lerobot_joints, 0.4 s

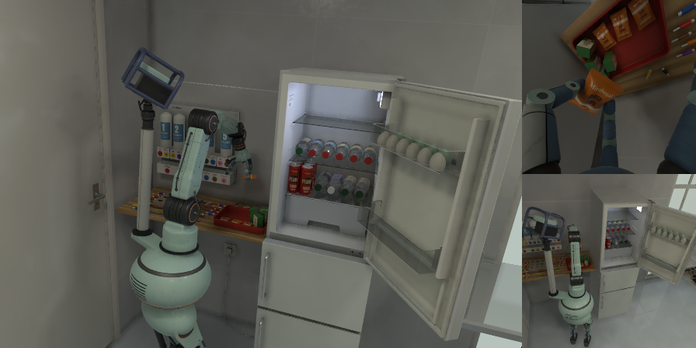R joints -21 12 96 -17 59 -25, 498 129 283, 24 -14 -96, 59 81 3, 96, tips 0 -45 147, 97 56 127, -8 6 147. Torso joints 317. Base. Camera -897 -1217 925, 71 63 -31, 68 -73 7
{"j1.pos": -21.3, "j2.pos": 11.8, "j3.pos": 95.6, "j4.pos": -16.9, "j5.pos": 59.2, "j6.pos": -25.0, "grip.pos": 67, "thumb_x.pos": 0.0, "thumb_y.pos": -45.5, "thumb_z.pos": 147.0, "index_x.pos": 97.1, "index_y.pos": 56.1, "index_z.pos": 127.1, "middle_x.pos": -7.8, "middle_y.pos": 5.9, "middle_z.pos": 147.0, "t1.pos": 316.9, "forward.pos": 0.0, "left.pos": 0.0, "turn_left.pos": 0.0}

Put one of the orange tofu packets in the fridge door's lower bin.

{"j1.pos": -18.4, "j2.pos": -2.0, "j3.pos": 102.7, "j4.pos": -17.3, "j5.pos": 57.6, "j6.pos": -44.2, "grip.pos": 65, "thumb_x.pos": 0.0, "thumb_y.pos": -43.1, "thumb_z.pos": 146.8, "index_x.pos": 97.6, "index_y.pos": 56.4, "index_z.pos": 126.5, "middle_x.pos": -6.7, "middle_y.pos": 3.1, "middle_z.pos": 146.2, "t1.pos": 316.9, "forward.pos": -0.1, "left.pos": 0.0, "turn_left.pos": 0.0}
